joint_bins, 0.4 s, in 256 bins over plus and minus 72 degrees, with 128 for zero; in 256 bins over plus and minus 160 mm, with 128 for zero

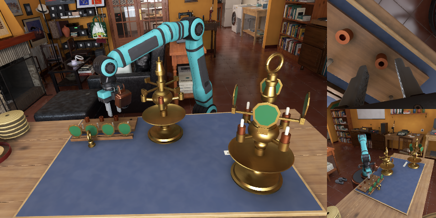R joints 32 8 94 0 77 -97, 633 -362 924, 0 0 -100, -91 42 0, 42. Base. Camera 1421 155 1405, -83 -28 -47, -28 96 -8

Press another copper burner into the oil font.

128 129 131 128 124 127 96 128 128 128
